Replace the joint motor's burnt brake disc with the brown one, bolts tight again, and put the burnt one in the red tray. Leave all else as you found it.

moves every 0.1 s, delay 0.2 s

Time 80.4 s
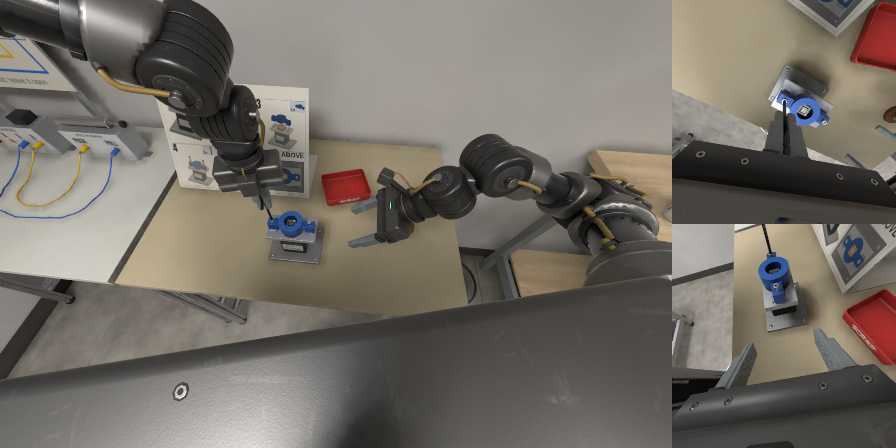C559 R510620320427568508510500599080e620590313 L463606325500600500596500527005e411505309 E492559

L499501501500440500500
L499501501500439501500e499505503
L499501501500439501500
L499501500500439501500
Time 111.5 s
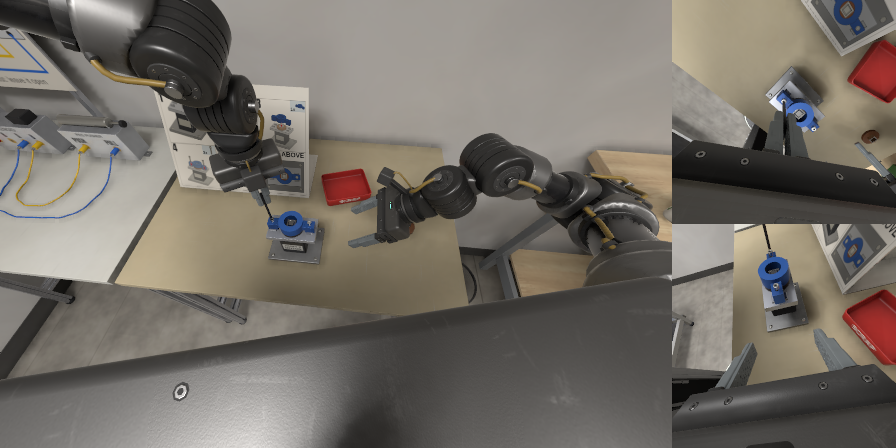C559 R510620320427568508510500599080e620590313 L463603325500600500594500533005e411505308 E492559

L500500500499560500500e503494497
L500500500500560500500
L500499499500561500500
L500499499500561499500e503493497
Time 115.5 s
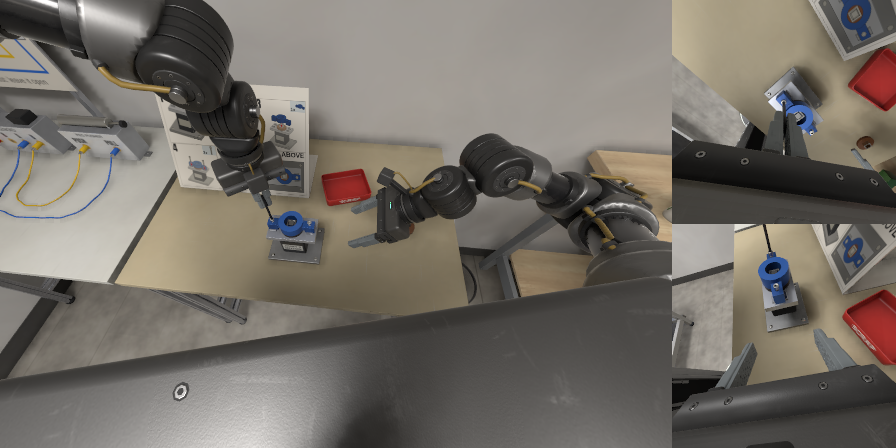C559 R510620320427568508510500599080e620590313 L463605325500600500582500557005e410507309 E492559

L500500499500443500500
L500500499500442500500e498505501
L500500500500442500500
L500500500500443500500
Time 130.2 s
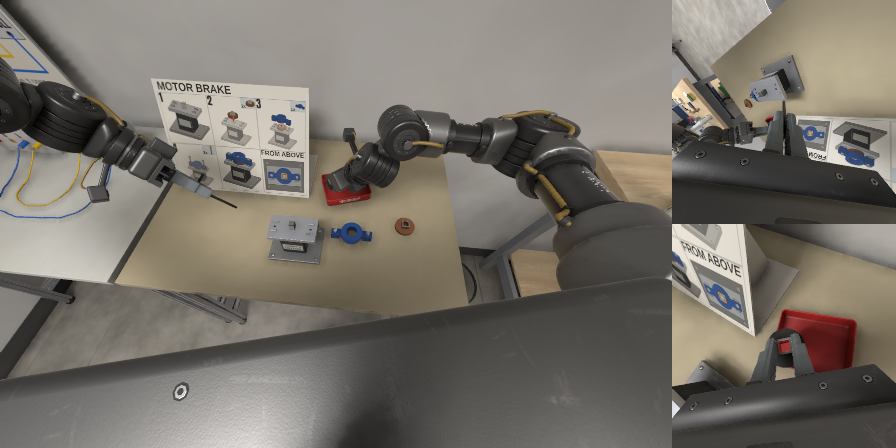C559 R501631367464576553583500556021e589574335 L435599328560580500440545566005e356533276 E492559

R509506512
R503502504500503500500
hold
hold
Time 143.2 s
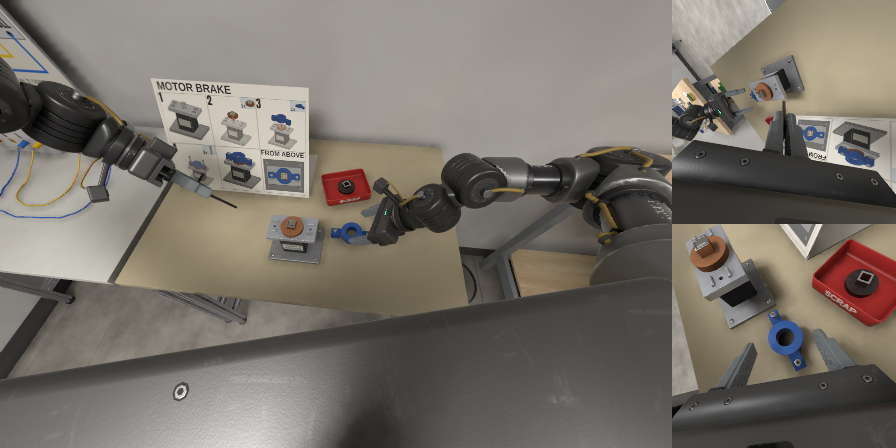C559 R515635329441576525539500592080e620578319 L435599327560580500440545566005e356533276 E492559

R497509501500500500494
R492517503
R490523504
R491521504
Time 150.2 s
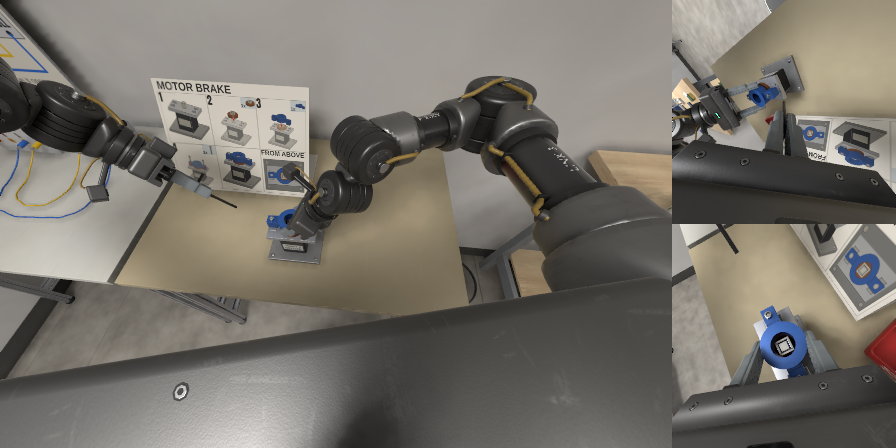C559 R473622325443579522536500593056e566563341 L435599327560580500440545566005e356533276 E492559

hold
R500499499500500499500
R500500499
R500501499501500499500
R501503499
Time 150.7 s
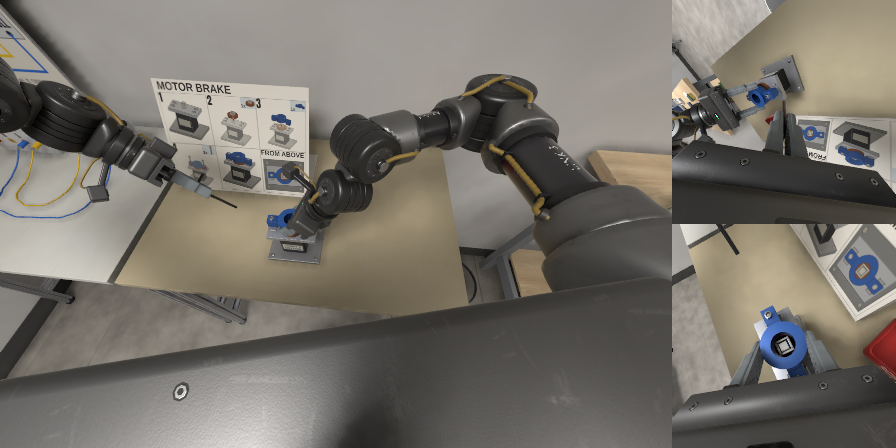C559 R473622325444580522536500593056e565562341 L435599327560580500440545566005e356533276 E492559

R501504499
R501505500
hold
hold
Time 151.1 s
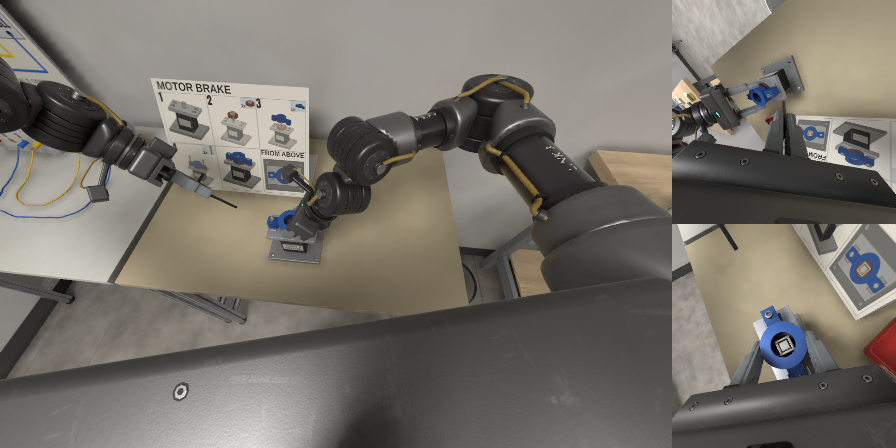C559 R473623324444580523536499593056e564562341 L435599327560580500440545566005e356533276 E492559

hold
R500502500500500499522
hold
hold
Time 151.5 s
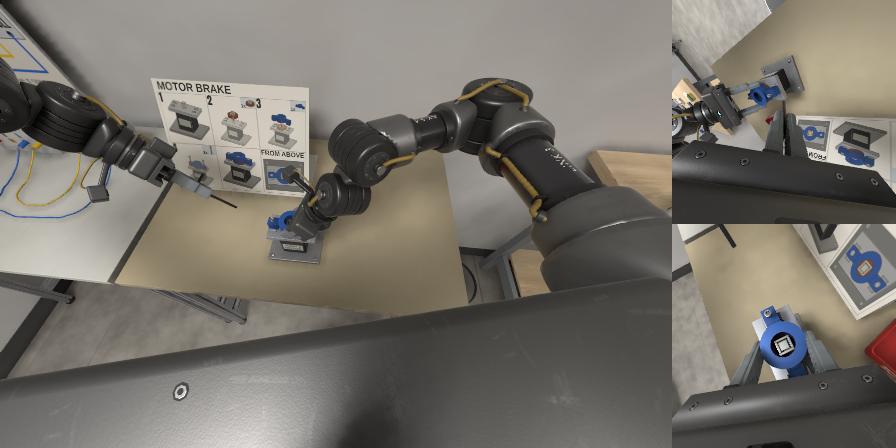C559 R473624325444580522536499593056e565563341 L435599328560580500440545566005e356533276 E492559

hold
hold
hold
L507499499499499504500
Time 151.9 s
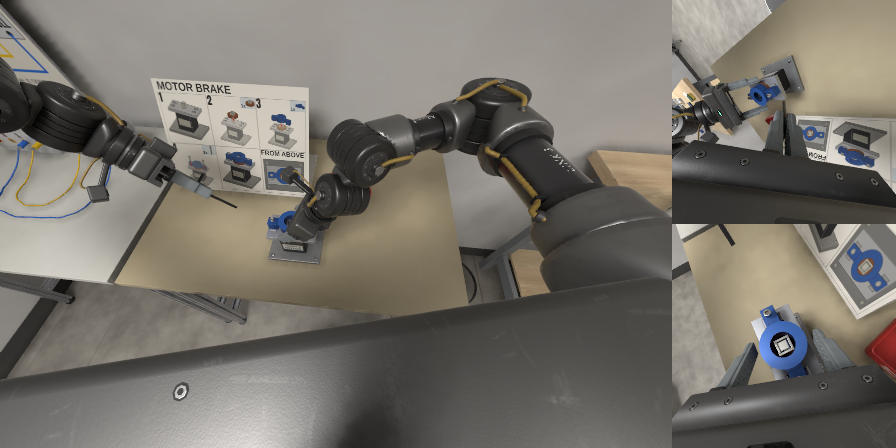C559 R473625325445580522536499593078e564563341 L435599327560580500440545566005e356533276 E492559

L517497498499498511500
R503495499 L528496498498497518500e532470534
R508487497 L534496498498497522500
R518481496500499501500 L536498498498496524500
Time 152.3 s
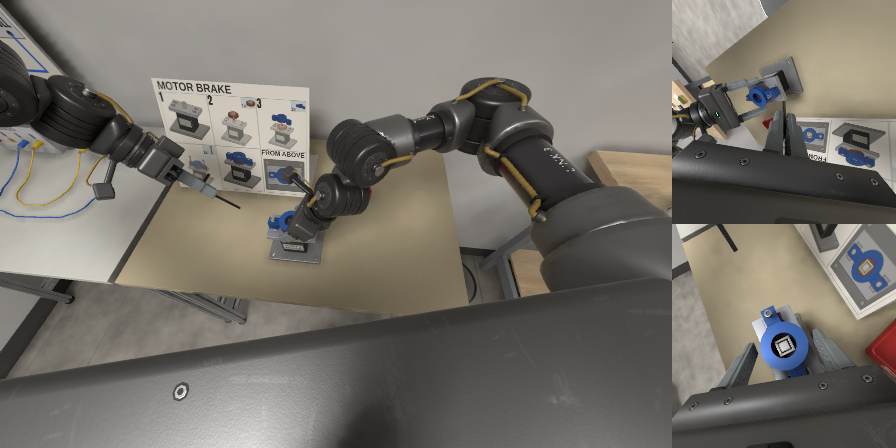C559 R473625325445580522536499593078e565563341 L439598327553585500435541565005e359531279 E492559

R528481495500496503500 L536500497499496524500
R539487495501493505500 L535502497500496523500
R548496495501490507500 L534503497500496521500
R555503495501489508500 L530504498500496518500
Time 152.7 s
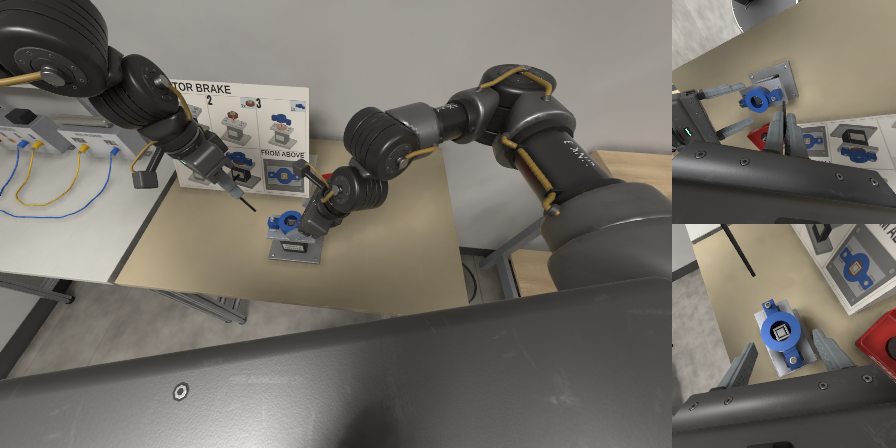C559 R481618323442579521533499594078e570559341 L452598326525597500423520560005e379517296 E492559

R557506495501488509500 L523505498500496514500
R552505495502488508500e589523450 L514506498500496509500
R542504496502490507500e571512453 L505505498500496504500
R527502497501493505500 L499505499500496501500
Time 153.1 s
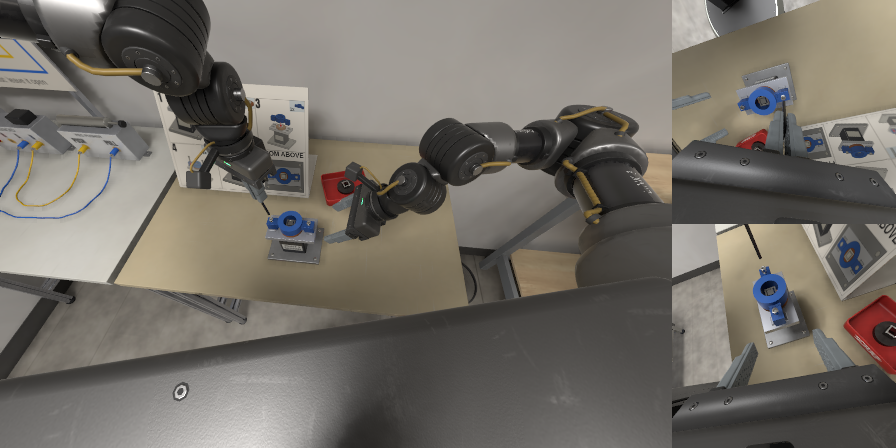C559 R501619321432572513519501598078e603569331 L462600325502600500417502556005e402510308 E492559

R512502499 L497505500500496500500
L499504501500496500500
R500501501500500500500 L500503501
L501502500500498500500
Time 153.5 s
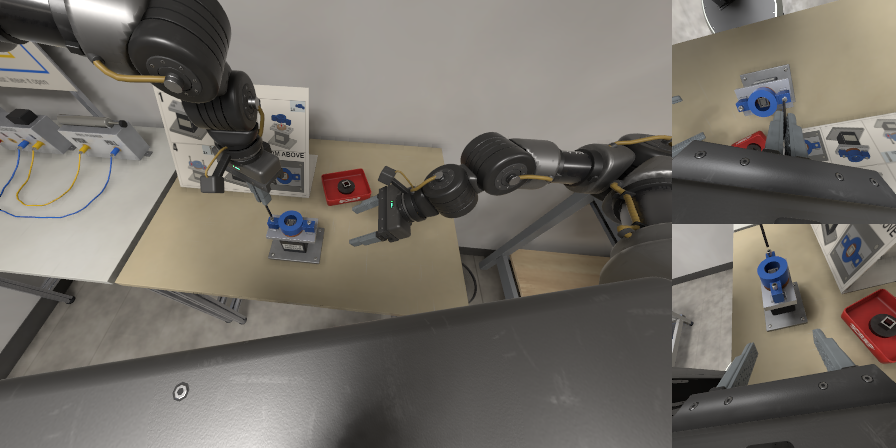C559 R511620320427568508511500599078e624572318 L463602325500600500414500551005e408511311 E492559

hold
hold
hold
hold
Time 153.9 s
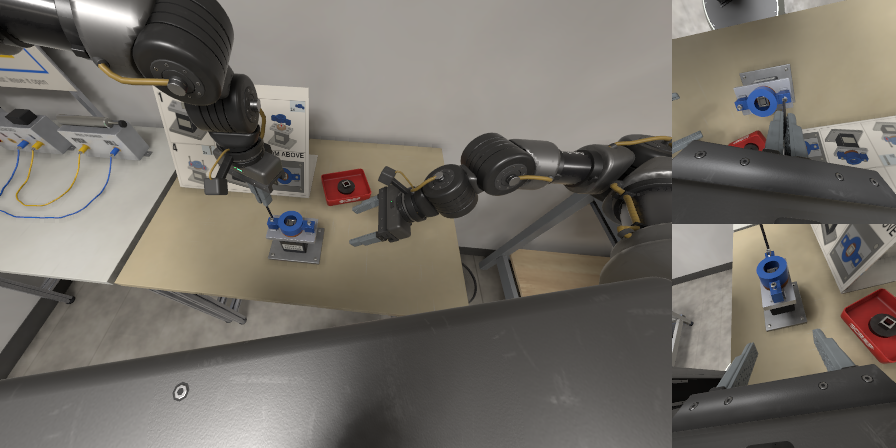C559 R511620320427568508511500599078e624572318 L463602325500600500413499549005e408512311 E492559

hold
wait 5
L499500500
hold
L498500499
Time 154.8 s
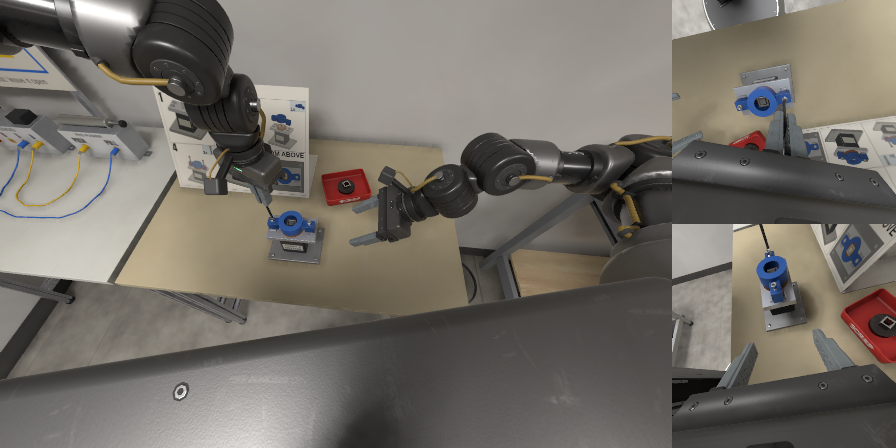C559 R511620320427568508511500599078e624572317 L463602325500600500413500549005e408512311 E492559

hold
hold
hold
L500500500499498500500
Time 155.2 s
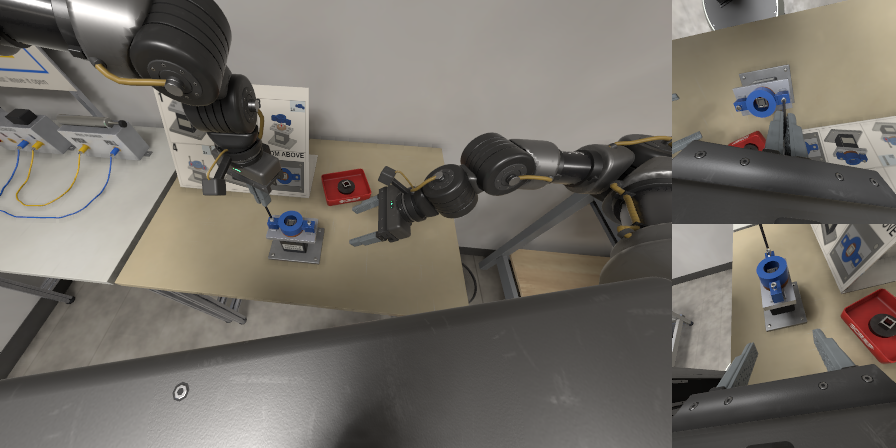C559 R511620320427568508511500599078e624572318 L463603325500600500413500549005e408512311 E492559

L500501499500497500500
L500502499500497500500e501499500
L500503499e501499500
L500503500
L500503500
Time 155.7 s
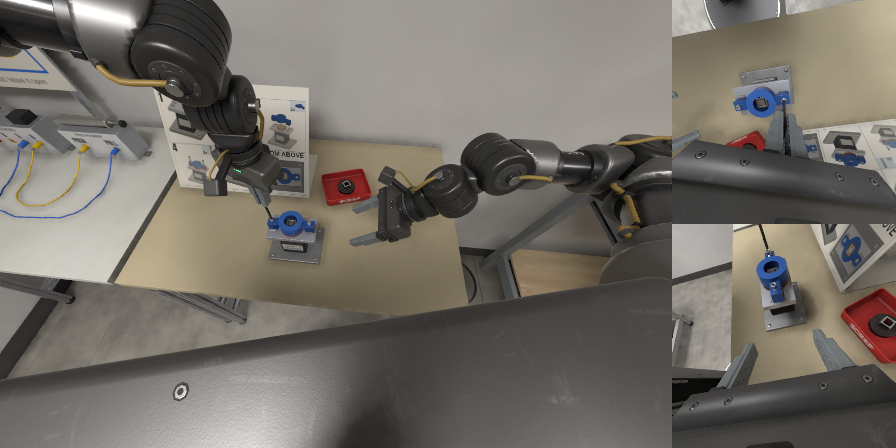C559 R511620320427568508511500599078e624572317 L463603325500600500411500546005e408512311 E492559

L500503500
L500503500500504500500
L500503499500522500500
L500501500500543500500
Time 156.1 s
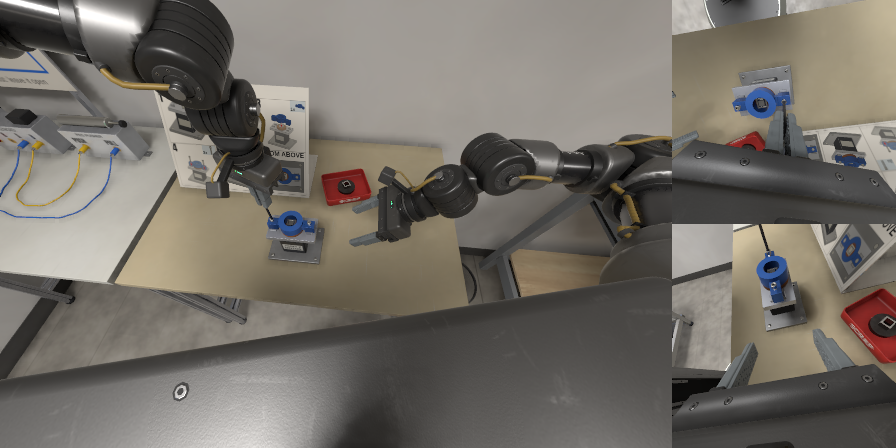C559 R511620320427568508511500599078e624572317 L463604325500600500411500546005e408512311 E492559

L500501500500556500500e502494498
L500501500499559500500
L500501500499559500500
L500501500500560500500e502494498
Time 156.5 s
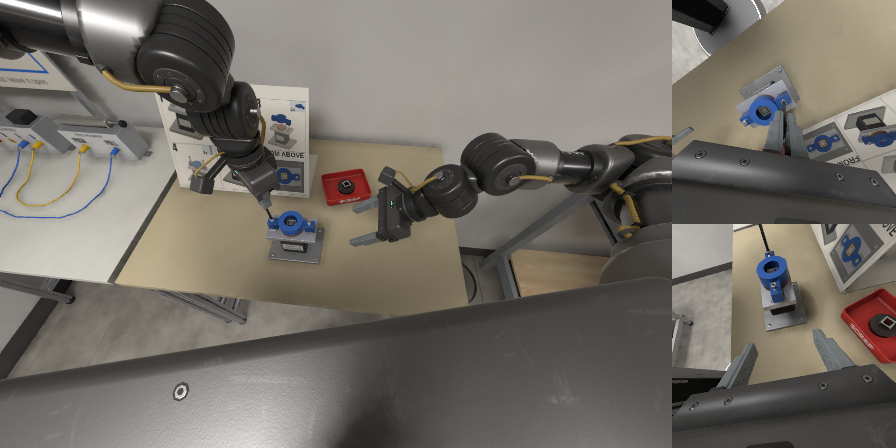C559 R511620320427568508511500599078e624572318 L463605325500600500441500581005e408511311 E492559

L500501500500560500500
L500501500500560500500
L500501500500560500500e502494498
L500501500500559500500
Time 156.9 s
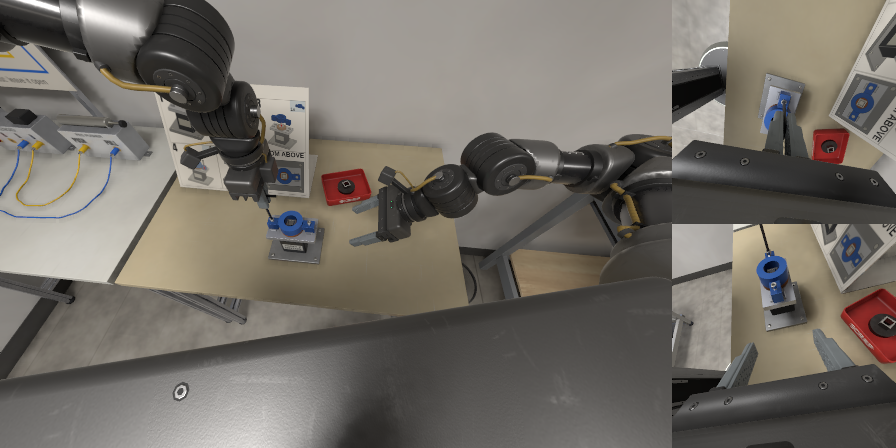C559 R511620320427568508511500599078e624572318 L463605325500600500517500599005e409509310 E492559

L500501500500560500500
L500501500500560500500e503494498
L500501500500560500500
L500501500500559500500
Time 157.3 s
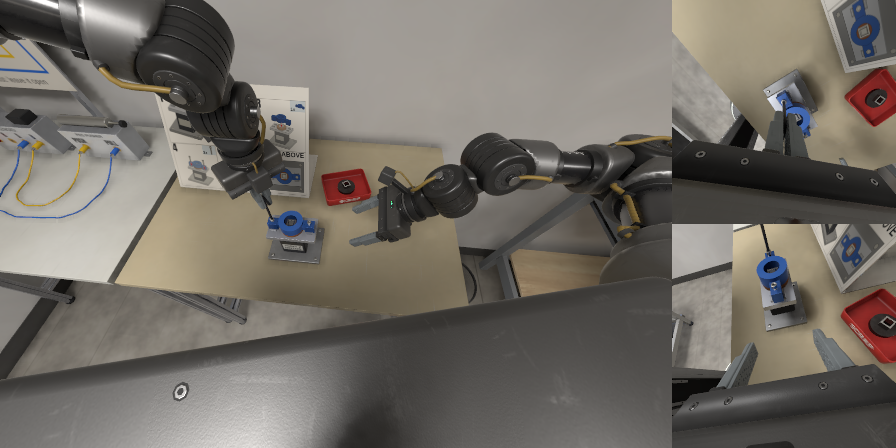C559 R511620320427568508511500599078e624572318 L463605325500600500583500556005e410507309 E492559

L500501500500559500500e503494498
L500501500499560500500
L500501500499560500500
L500501500500559500500
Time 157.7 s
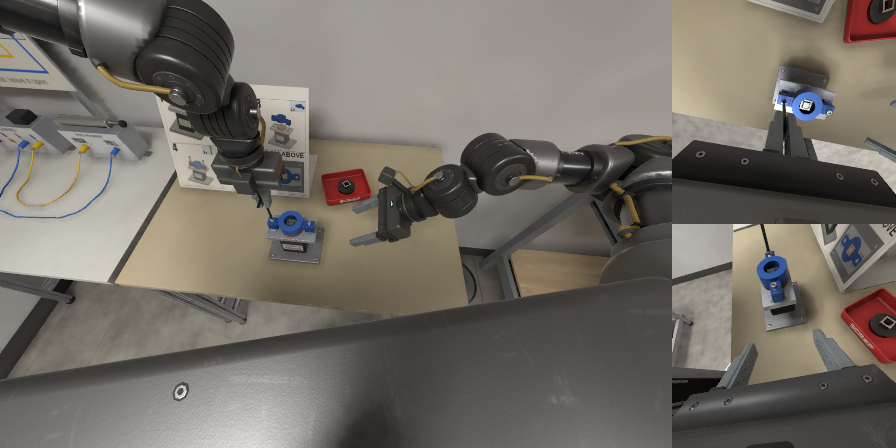C559 R511620320427568508511500599078e624572318 L463605325500600500598500480005e411505309 E492559

L500501500500559500500e504493497
L500501500500559499500
L500501500500560500500
L500501500500560500500e505494498
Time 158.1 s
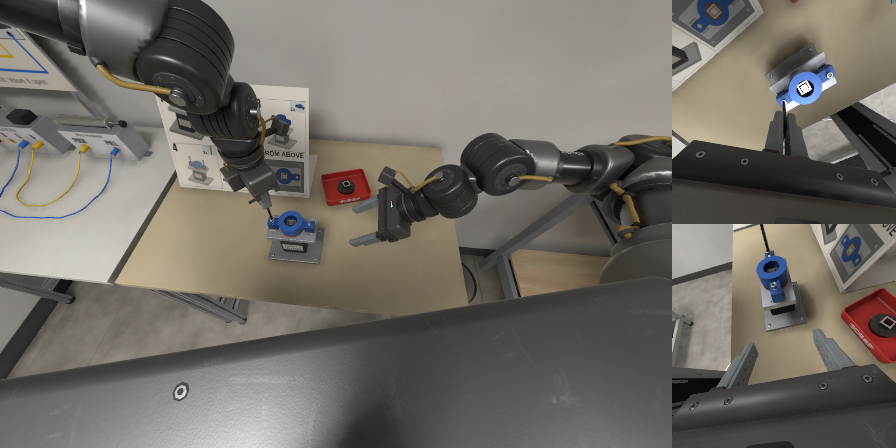C559 R511620320427568508511500599078e624572318 L463605325500600500554500416005e413502308 E492559

L500501500500559500500
L500501500500559500500
L500501499500560500500
L500501500499560500500e506493498
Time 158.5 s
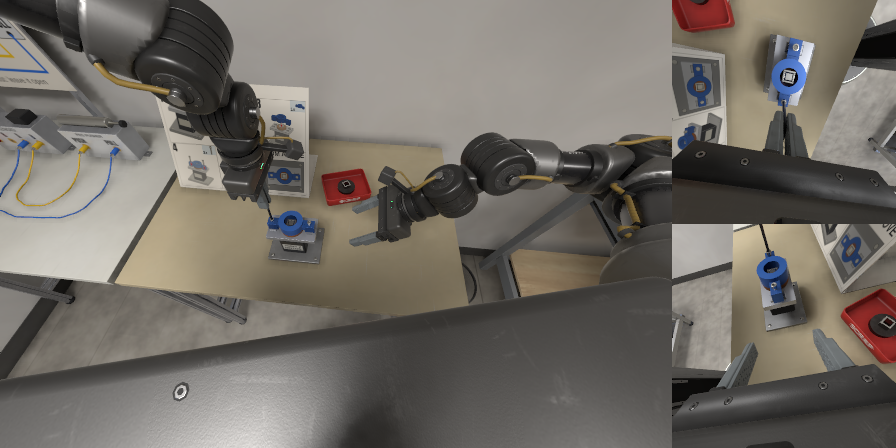C559 R511620320427568508511500599078e624572318 L463605325500600500477500403005e415500307 E492559

L500501500499559500500
L500501499500556500500
L500501499500538500500
hold
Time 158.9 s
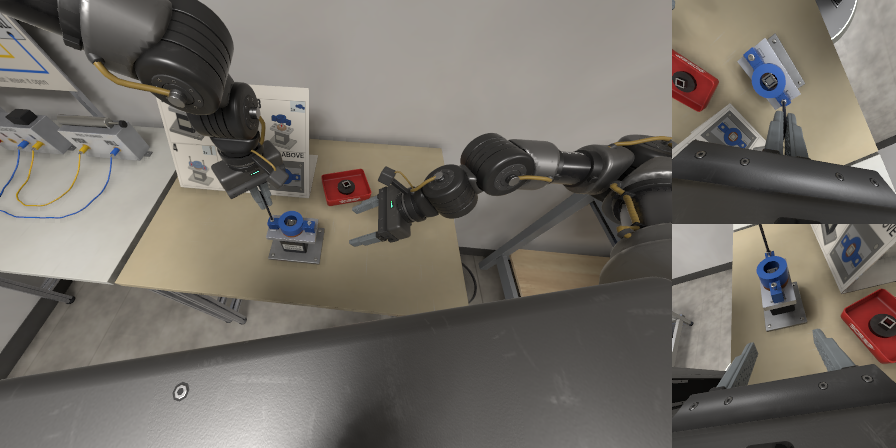C559 R511620320427568508511500599078e624572317 L463605325500600500414500448005e416498306 E492559

hold
hold
L500496499500494500500
L500493499500485500500
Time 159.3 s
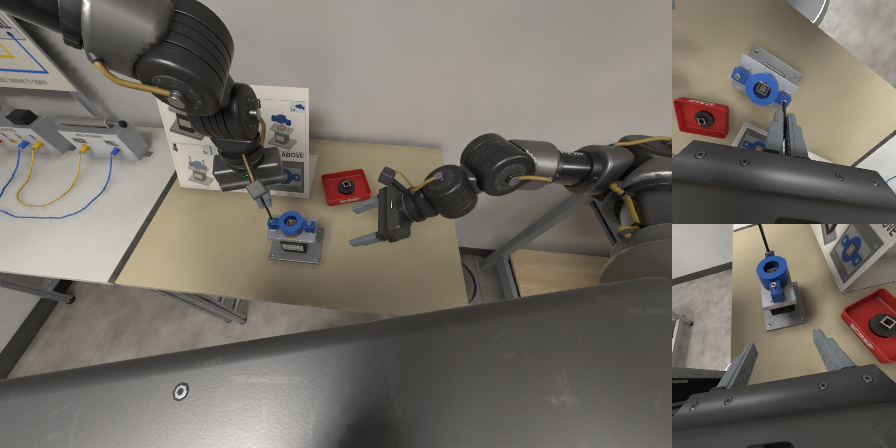C559 R511620320427568508511500599078e624572317 L463605325500600500402500480005e417497305 E492559

L500492500500467500500e497497497
L500496500500451500500e497501500
L500499500500442500500e496504502
L500501500500441500500
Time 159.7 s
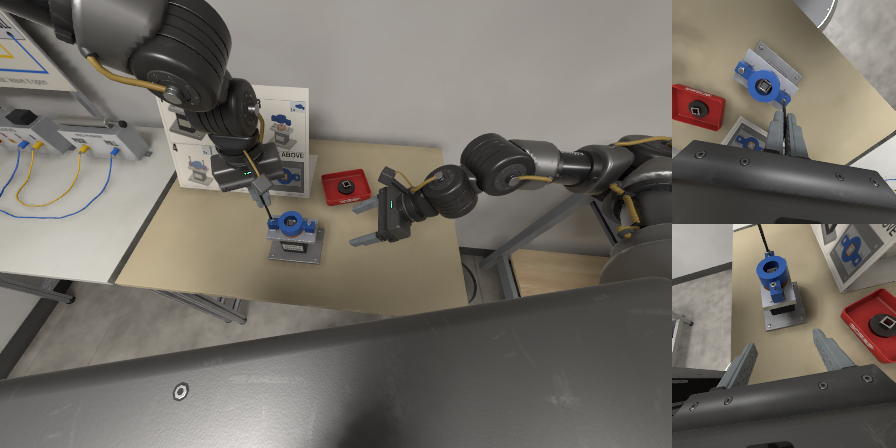C559 R511620320427568508511500599078e624572317 L463603325500600500408500461005e416496305 E492559

L500501501500440500500
L500500501500440500500e496506502
L500500500500440500500
L500499500501440500500
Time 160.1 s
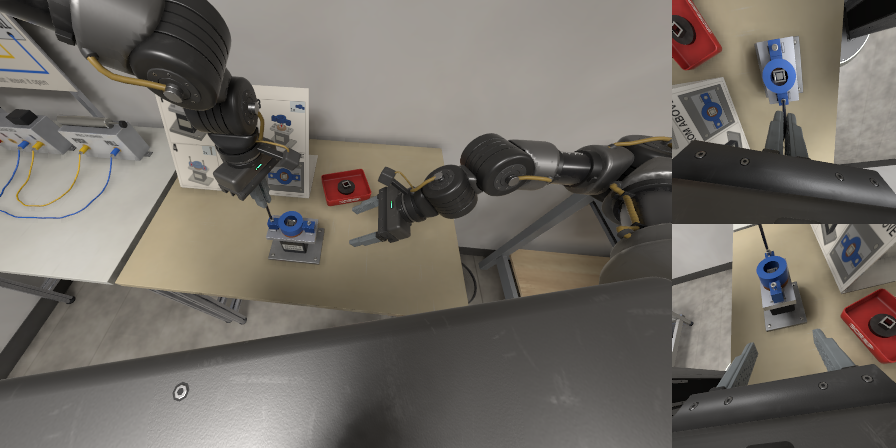C559 R511620320427568508511500599078e624572317 L463603325500600500463500407005e415499306 E492559

L500500500501440500500
L500500500500439500500e498505502
L500500500500440500500
L500500500500440500500
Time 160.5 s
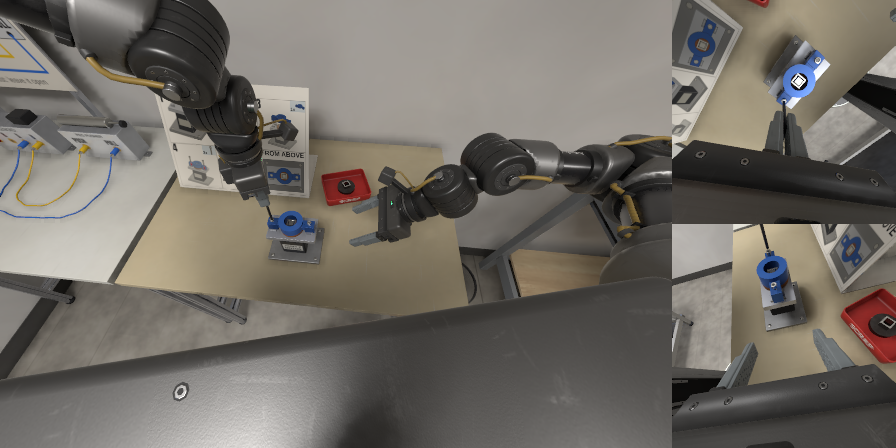C559 R511620320427568508511500599078e624572318 L463603325500600501542500409005e412501307 E492559

L500500500500439500500
L500500500500439500500e498504502
L499500500500439500500
L500500500500440500500
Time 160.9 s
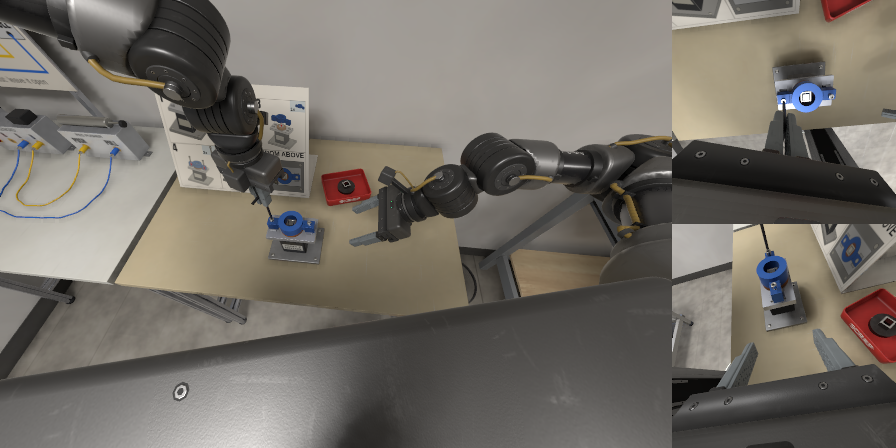C559 R511620320427568508511500599078e624572318 L463603325500600500594500467005e411503308 E492559

L500500499500440500500
L499500500500440500500e498505502
L500500500500440500500
L500500500499440500500
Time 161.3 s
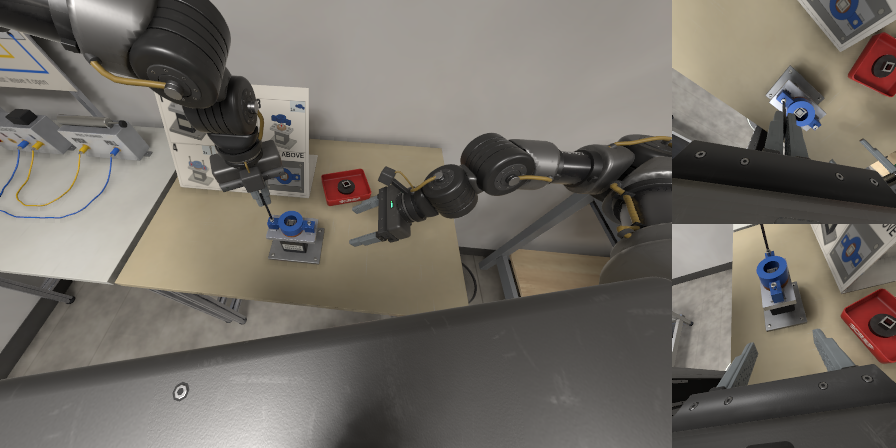C559 R511620320427568508511500599078e624572318 L463603325500600501589500546005e410506309 E492559

L500500499499439500500e498506502
L500500499500440500500
L500501499500439500500
L500500499500439500500e498506502
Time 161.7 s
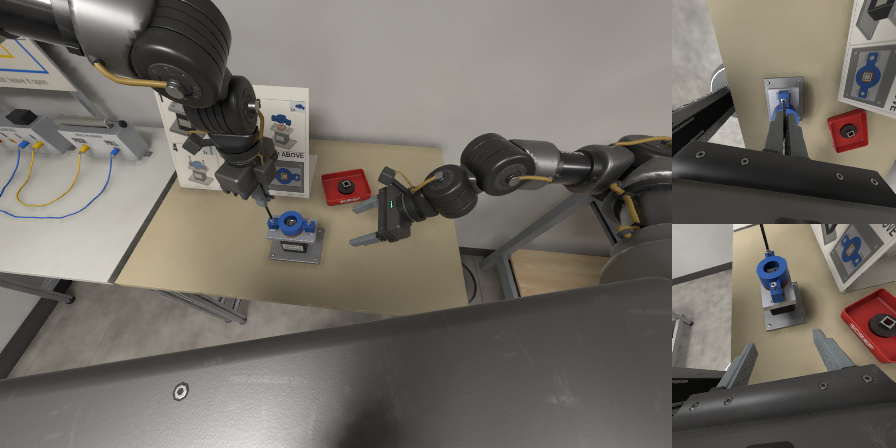C559 R511620320427568508511500599078e624572317 L463603325500600500528500596005e409508309 E492559

L499500500500440500500
L500500500500444500500
L500500499500462500500
hold
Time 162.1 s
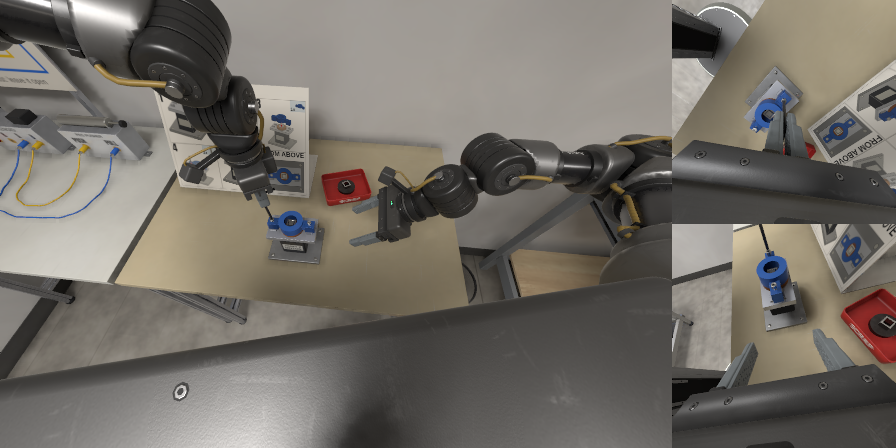C559 R511620320427568508511500599078e624572317 L463603325500600500450500586005e408510310 E492559

hold
L500500500500500500500
hold
L500501500
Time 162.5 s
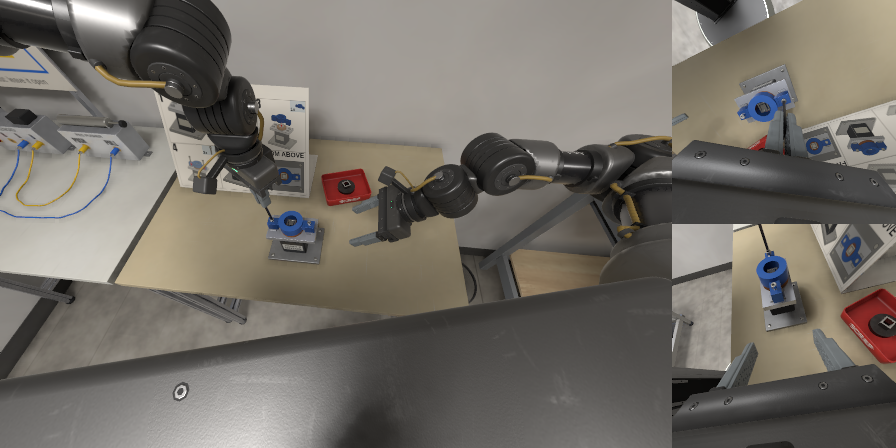C559 R511620320427568508511500599078e624572318 L463603325500600500424500565005e407511310 E492559

L500503500
L500505500
L500505500
L500504500500512500500e502499500
L500502500500534500500e503495499
